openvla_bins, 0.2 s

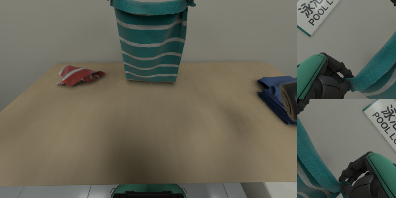R 114 -297 288, -1 12 99, -42 -90 10, 0, tips 14 45 122, 24 57 126, 3 61 127, -13 50 122, -27 52 109. L -113 -299 290, 0 11 99, -37 92 -11, 0, tips 16 -52 119, 26 -61 127, 4 -47 122, -12 -48 122, -28 -50 109. Base. Head 0 35. Camera 1195, 0 -66 -75

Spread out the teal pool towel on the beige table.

128 146 128 123 128 128 0 128 128 128 128 128 128 128 128 128 128 128 128 128 128 128 128 147 129 122 128 128 0 128 128 128 128 128 128 128 128 128 128 128 128 128 128 128 128 128 128 128 128
